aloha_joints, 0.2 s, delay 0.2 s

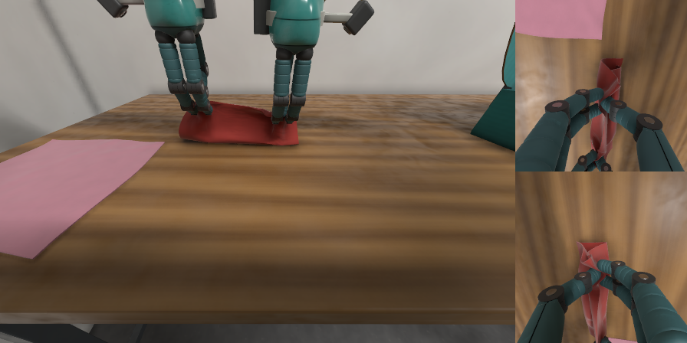R joints 97 44 -63 113 73 -97 -93, 467 -42 858, 19 0 -98, -98 0 -19, 0, tips 0 -9 146, 12 3 147, -12 4 147. L joints 105 55 -71 117 -99 89 84, 470 90 873, 18 1 -98, 98 0 18, 0, tips 0 8 146, 12 -5 147, -12 -5 147. Torso joints 397. Base. Head 0 35. Camera 186 0 940, 82 0 -57, 0 -100 0
[1.832, 0.968, -1.242, 2.036, -1.726, 1.550, 1.475, 0.00, 0.000, 0.008, 0.146, 0.012, -0.005, 0.147, -0.012, -0.005, 0.147, 1.701, 0.767, -1.092, 1.970, 1.276, -1.700, -1.619, 0.00, 0.000, -0.009, 0.146, 0.012, 0.003, 0.147, -0.012, 0.004, 0.147, 0.397, 0.000, 0.000, 0.000, -0.002, 0.611]

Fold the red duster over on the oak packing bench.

[1.790, 0.976, -1.269, 2.156, -1.831, 1.532, 1.584, 0.00, 0.000, -0.018, 0.131, 0.012, 0.016, 0.136, -0.012, 0.014, 0.137, 1.673, 0.768, -1.123, 2.061, 1.201, -1.697, -1.536, 0.00, 0.000, 0.016, 0.131, 0.012, -0.015, 0.136, -0.012, -0.015, 0.137, 0.397, 0.000, 0.000, 0.000, -0.003, 0.611]
